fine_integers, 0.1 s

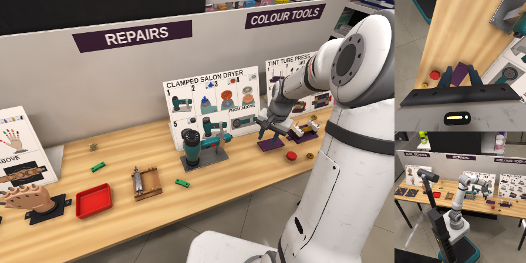R 527 23 109, 1 -1 -100, 40 92 0, 39. Base. Camera 0 170 669, 65 17 -74, 25 -97 0
52736,2260,10902,6335,30672,-106,3869,0,0,0

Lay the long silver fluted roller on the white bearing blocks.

48868,7398,10892,4460,31091,1,3869,23,2,-1
